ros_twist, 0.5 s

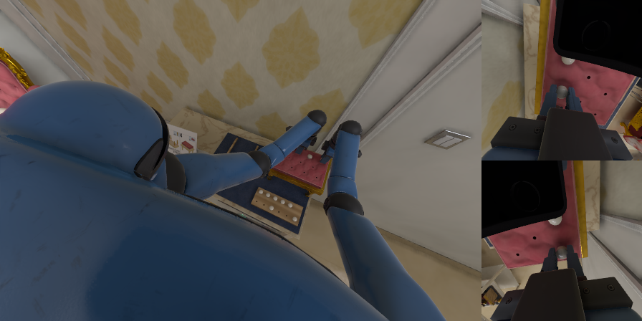R 663 -97 227, 0 0 -100, 99 14 0, 22. L 645 31 227, 0 0 -100, -99 -14 0, 22. Base. Camera 98 14 941, 39 29 -87, 57 -82 -2

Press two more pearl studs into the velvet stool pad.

right_twist: {linear: {x: 0.000, y: 0.000, z: -0.012}, angular: {x: 0.00, y: 0.00, z: 0.00}}
right_gripper: {position: 0.000}
left_twist: {linear: {x: -0.001, y: 0.001, z: -0.011}, angular: {x: 0.00, y: 0.00, z: 0.00}}
left_gripper: {position: 0.000}
cmd_vel: {linear: {x: 0.000, y: 0.000}, angular: {z: 0.000}}
